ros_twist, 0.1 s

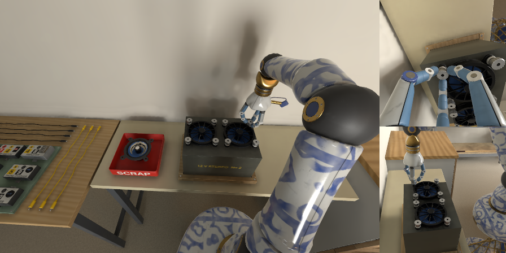R 536 -85 214, 0 0 -100, -74 68 0, 22, tips 0 -19 147, 16 9 147, -17 10 147. Base. Camera 20 155 712, 69 4 -73, 5 -100 0

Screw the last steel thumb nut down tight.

twist: {linear: {x: 0.000, y: 0.000, z: 0.000}, angular: {x: 0.00, y: 0.00, z: -0.12}}
gripper: {position: 0.007}
thumb: {thumb_x: 0.000, thumb_y: 0.054, thumb_z: -0.007}
index: {index_x: -0.034, index_y: -0.023, index_z: -0.027}
middle: {middle_x: 0.057, middle_y: -0.040, middle_z: -0.027}
cmd_vel: {linear: {x: 0.000, y: 0.000}, angular: {z: 0.00}}
